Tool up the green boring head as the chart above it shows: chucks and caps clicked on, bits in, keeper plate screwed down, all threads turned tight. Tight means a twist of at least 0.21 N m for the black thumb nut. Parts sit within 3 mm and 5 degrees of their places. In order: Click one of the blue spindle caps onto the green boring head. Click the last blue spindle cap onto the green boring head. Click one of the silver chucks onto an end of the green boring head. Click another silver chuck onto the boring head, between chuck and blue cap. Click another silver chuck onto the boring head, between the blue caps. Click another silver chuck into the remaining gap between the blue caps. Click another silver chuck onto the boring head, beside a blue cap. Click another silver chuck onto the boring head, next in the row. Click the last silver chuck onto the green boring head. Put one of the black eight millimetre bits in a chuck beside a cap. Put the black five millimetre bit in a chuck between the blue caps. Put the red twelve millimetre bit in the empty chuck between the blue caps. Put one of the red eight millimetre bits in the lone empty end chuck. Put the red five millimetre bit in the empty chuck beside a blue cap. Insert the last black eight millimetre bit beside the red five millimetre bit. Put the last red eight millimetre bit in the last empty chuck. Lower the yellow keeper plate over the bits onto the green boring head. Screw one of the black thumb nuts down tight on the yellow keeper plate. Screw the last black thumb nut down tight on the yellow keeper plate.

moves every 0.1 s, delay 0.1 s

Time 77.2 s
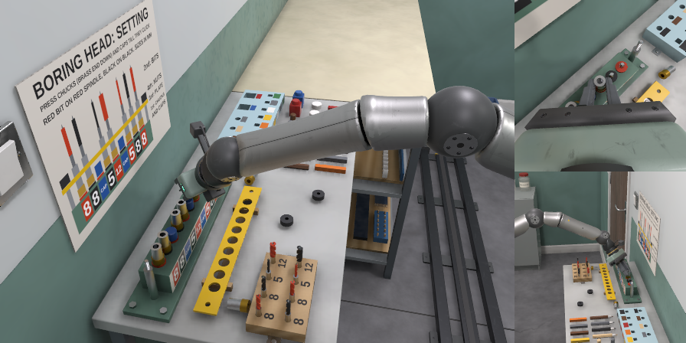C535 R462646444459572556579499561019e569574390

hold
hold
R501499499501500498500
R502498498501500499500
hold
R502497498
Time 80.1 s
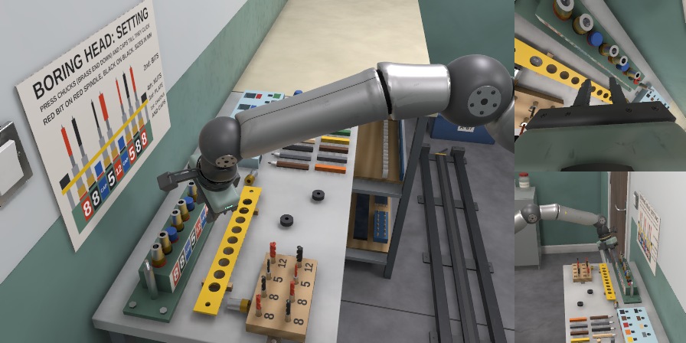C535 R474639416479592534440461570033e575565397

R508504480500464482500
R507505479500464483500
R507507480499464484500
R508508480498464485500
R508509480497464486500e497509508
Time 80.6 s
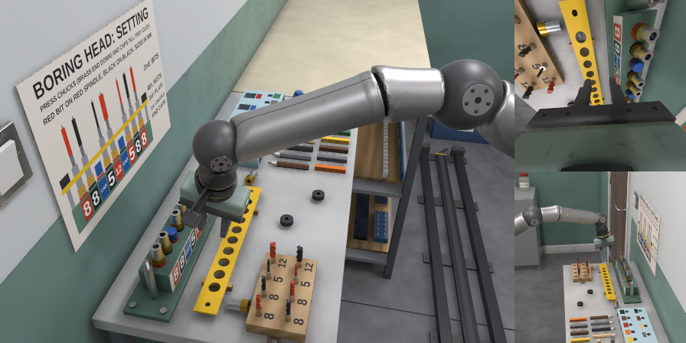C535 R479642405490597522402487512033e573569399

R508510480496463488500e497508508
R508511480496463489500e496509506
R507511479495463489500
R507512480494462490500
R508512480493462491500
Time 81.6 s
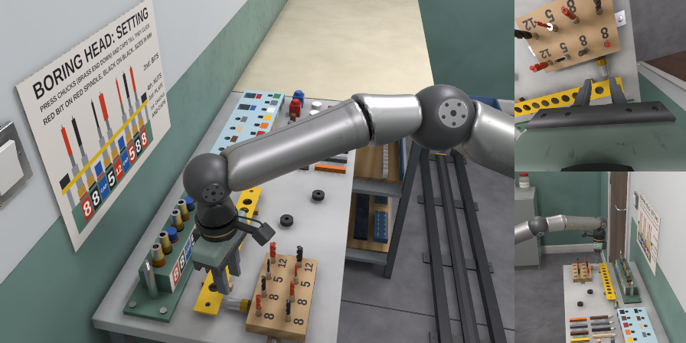C535 R487653384509600500464503407033e569580403

R502509496497491499500
R501507498499497500500
hold
R500501500
hold
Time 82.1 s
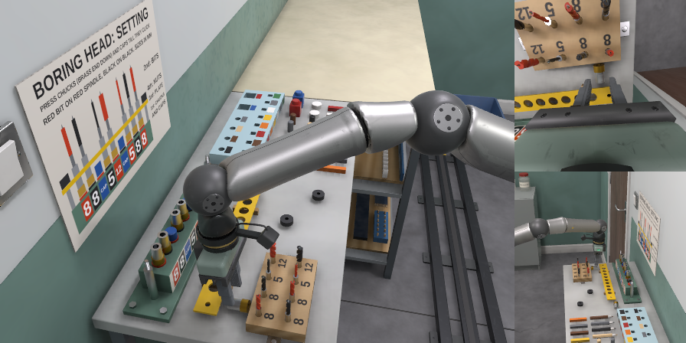C535 R487657383511599497475500403033e568582404

hold
R500505501
R500511502
R500517502
R501518500
R501515500
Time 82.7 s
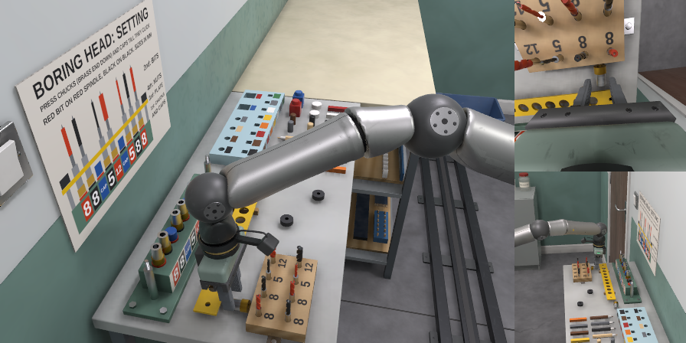C535 R488662383511599497475500403033e567584405

R501510500
hold
R500501500
hold
R500500500500500500467
hold
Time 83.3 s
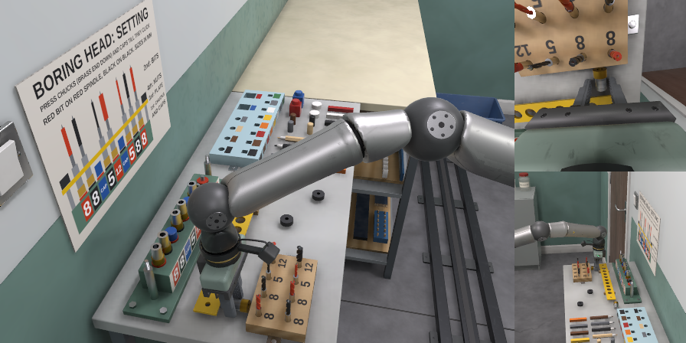C535 R488666383511599497475500403033e567586405

hold
hold
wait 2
R500494500
R500488500500501500500
R499483502500504501500
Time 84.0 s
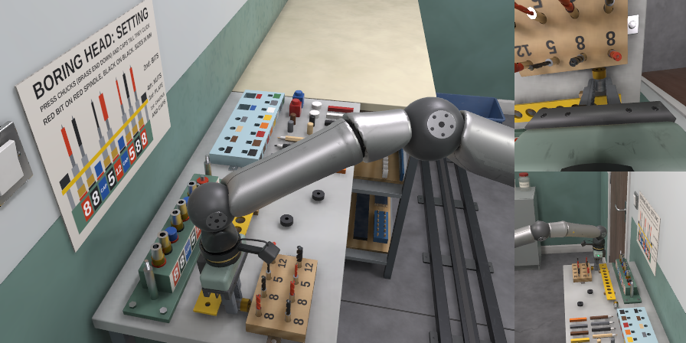C535 R488665383511599497475500403019e567585405

R498483504499510501500
R497487508498519503500
R496491512497528505500
R495493515495533506500
R494492516494536505500e513487520
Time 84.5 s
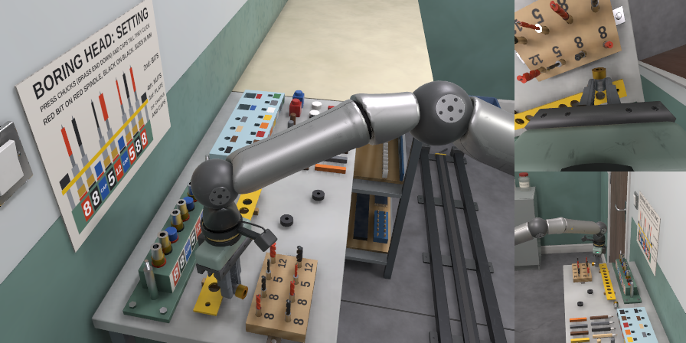C535 R486657387503600491443494418019e572577410

R494492516493537504500
R494492516491537504500
R494492516490537503500
R494492516489536502500
R494493515487535501500
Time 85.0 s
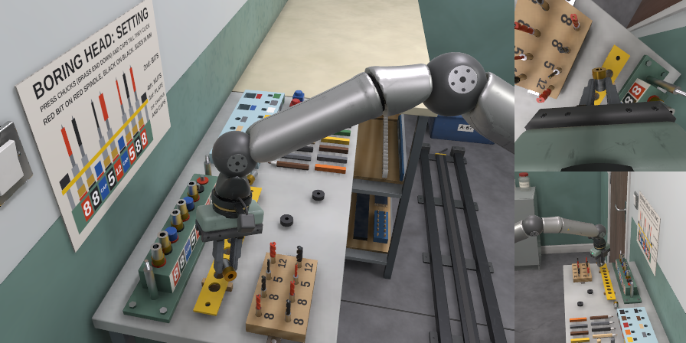C535 R483654395487597481407481469019e577572418

R494492516486535500500
R495492517485535499500
R495492516484534499500
R494493516483534498500
R494493516481533497500
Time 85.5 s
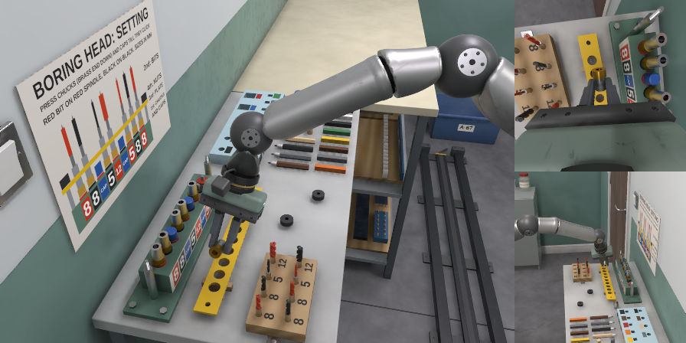C535 R480649405469590469412485545019e584567426

R494492515480532496500
R494491517479531496500
R494492516478530495500
R494493516477529494500
R494492516476529494500
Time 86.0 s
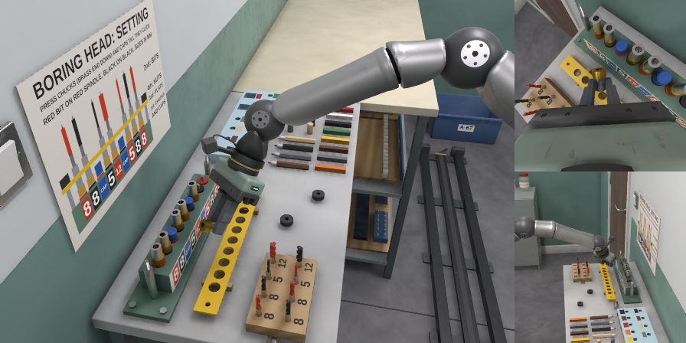C535 R477645413455580459449515585019e588568432

R494492516475528493500
R494492516474526492500
R494493516473525492500
R495492515473524492500
R495492516472523491500
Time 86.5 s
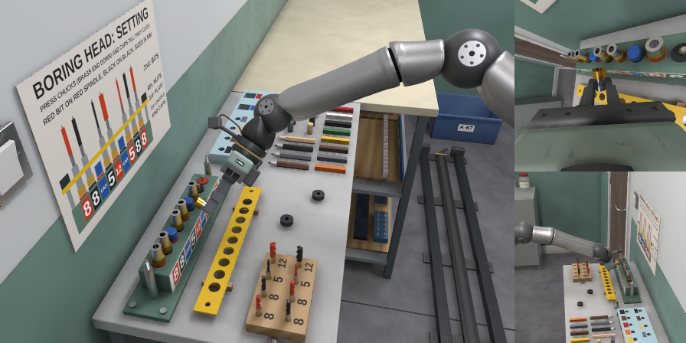C535 R473641423441564450505564576019e592572440

R494492516470522490500
R494492516469521490500
R494493516469519489500
R494492516469517489500
R494492516468516489500
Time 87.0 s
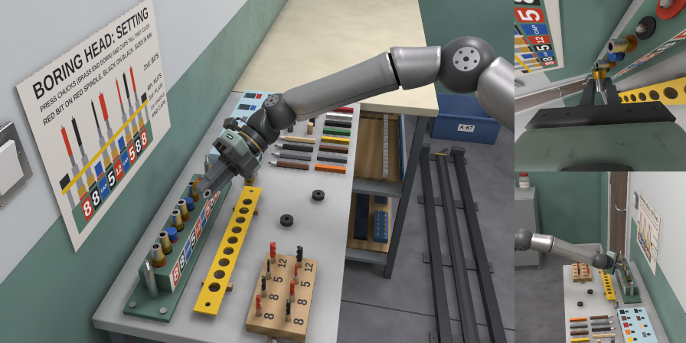C535 R470636431431546444543588520019e593578446

R495492516467515489500
R495493516467514488500
R494492516467512487500
R494492516466510487500
R494493516465510488500
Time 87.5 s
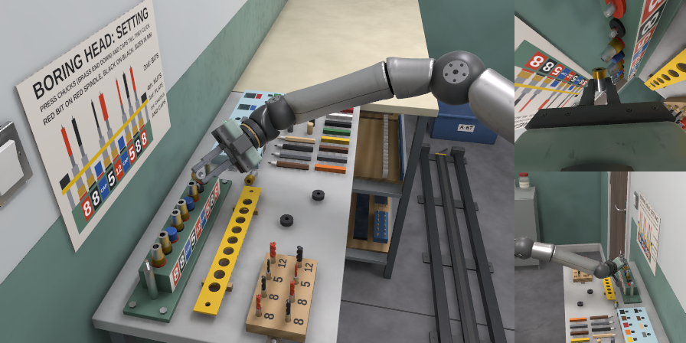C535 R467632439425529440558571461019e592585449

R494492516465508487500
R495493516466506487500
R495501514470504489500
R496509511474503491500
R497518506483502494500
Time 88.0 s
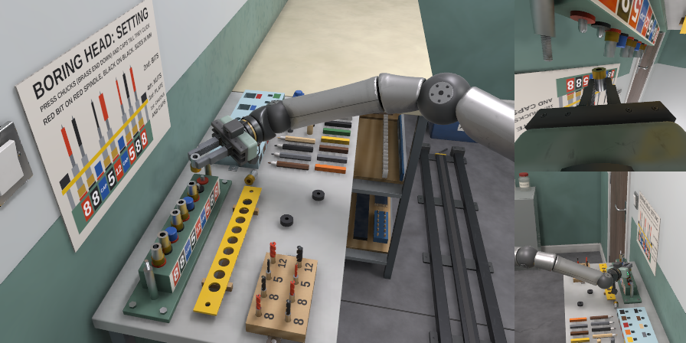C535 R464630448422509439562517423019e589597450

R499522503492501497500
R499518501
R500511501
R500505500500500500500
hold
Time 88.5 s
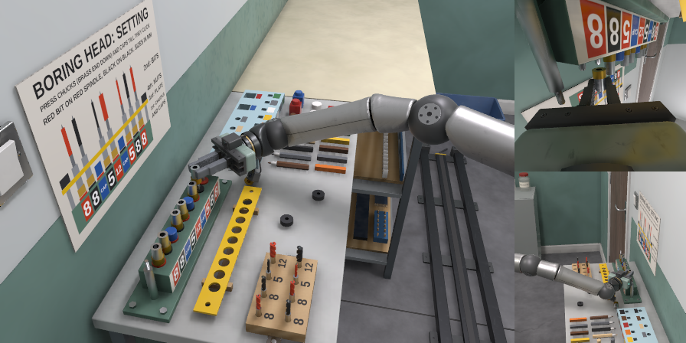C535 R463639450421503439561500421019e587607450

hold
hold
R501500501
R501501502
R501504501
R500507500
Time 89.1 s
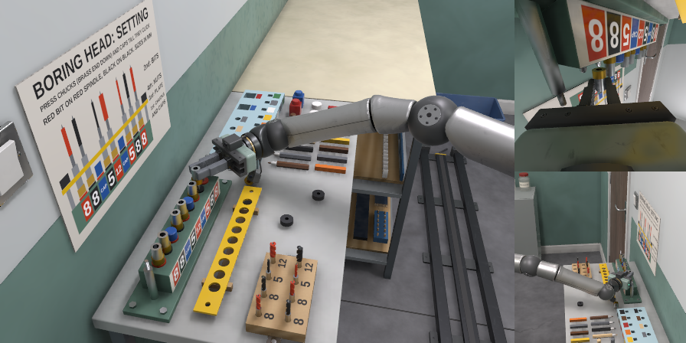C535 R463639450421503439561500421019e587608450

R500509500
R500509500
R500509500
R500510500501500499500
R500512500501500498500
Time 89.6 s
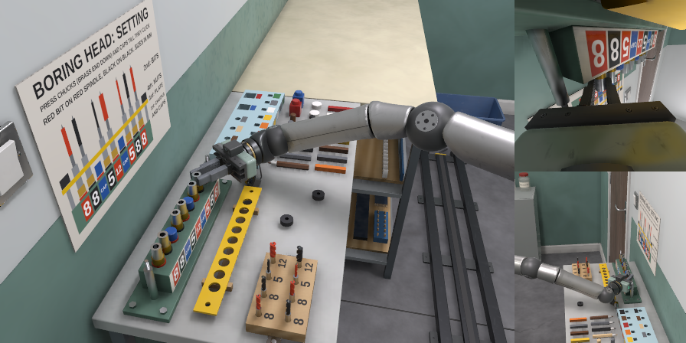C535 R463643450421503439561500421019e586611450

R500514500501500497500
R500515500
R500513500
R500509500
R500505501501500498500
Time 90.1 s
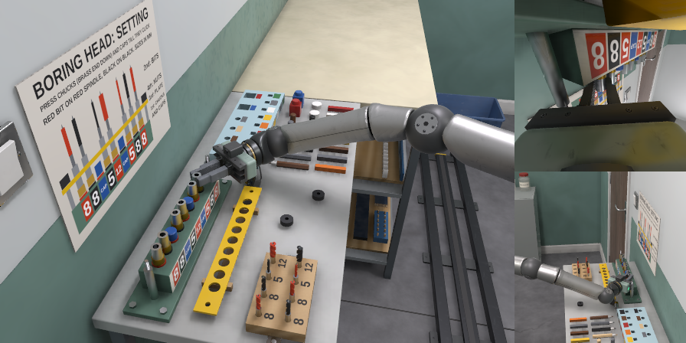C535 R463644450421503439561500421019e586612449

R500504501
hold
hold
R500501501501501499500
R500498501
R500497501500500500500
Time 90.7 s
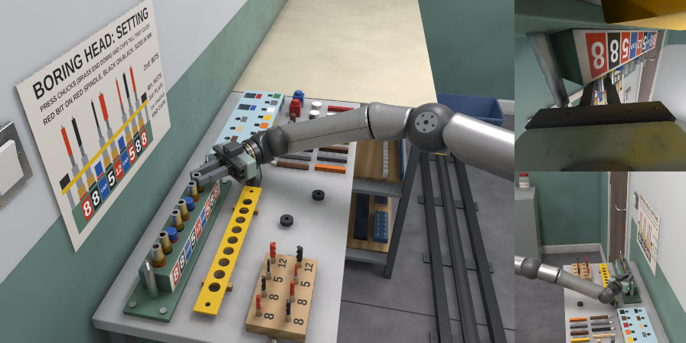C535 R463644450421503439561500421019e587611450

R500497501500500500500
hold
hold
R500497501500500500510
R500497501500500500505
hold
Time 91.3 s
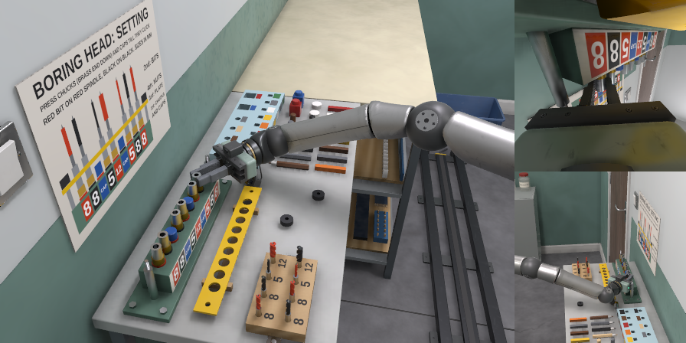C535 R463643451421503439561500421029e587610450

hold
R500501499
hold
hold
hold
R504490502
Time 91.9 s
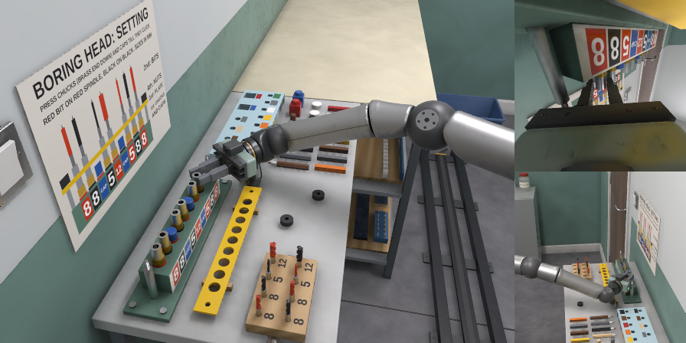C535 R463643450421503439561500421024e587610450

R509478505
R516462506
R520454503
R523456498
R522468494
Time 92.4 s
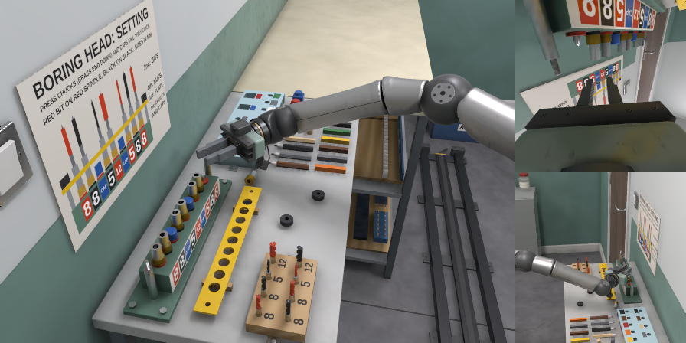C535 R469628452421503439561500420024e594595454

R521488492
R521507491
R519524493e517503512
R515532494
R509531497
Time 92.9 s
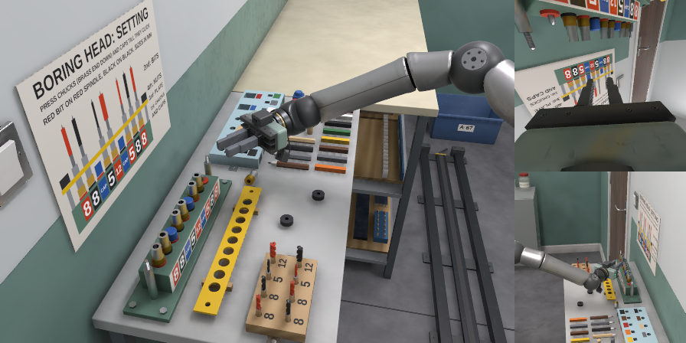C535 R481625448421504439561500420024e606584459

R504524498
R502513500
R501504500
hold
hold
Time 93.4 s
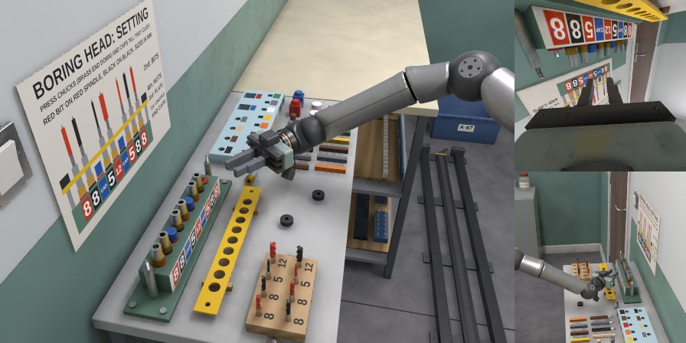C535 R484635447421503439561500421024e607589462

hold
B500493500
B500480500
B500466500
B499454500
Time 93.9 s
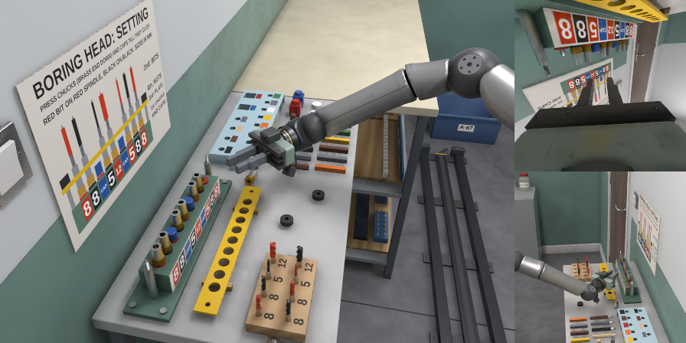C535 R485635453421504439561500421024e607589465

B499446500
B501441500
B501440500
B499443501
B499450501
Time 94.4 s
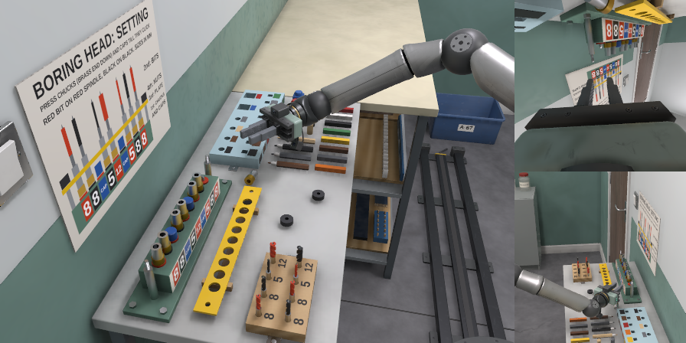C535 R492635486421503439561500421024e615589500

B500459500
B500471500
B500485500
hold
hold
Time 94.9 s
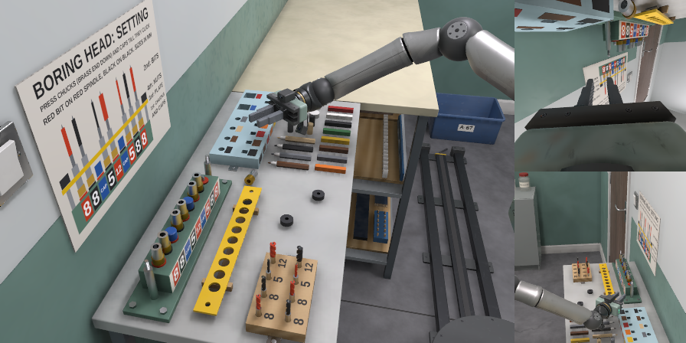C535 R495635499421504439561500421024e618589514

hold
hold
hold
R500501499502500499500
R500503498504499497500
R500508494510496493500
